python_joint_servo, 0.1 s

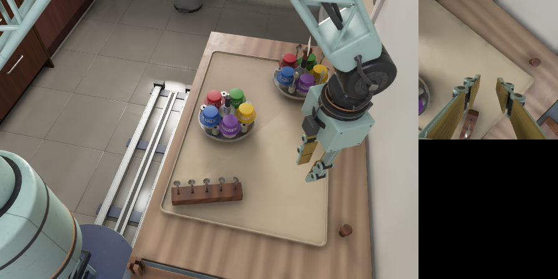R joints 70 41 101 1 39 -11, 301 -735 961, 1 2 -100, -87 -50 -2, 41. Torso joints 156. Camera -180 -590 1684, 57 13 -81, 23 -97 0
arm.servo_j([1.224, 0.722, 1.758, 0.023, 0.676, -0.193])
arm.gripper.move(0.041)
torso.move(0.156)

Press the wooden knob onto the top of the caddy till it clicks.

arm.servo_j([1.271, 0.761, 1.703, 0.001, 0.675, -0.056])
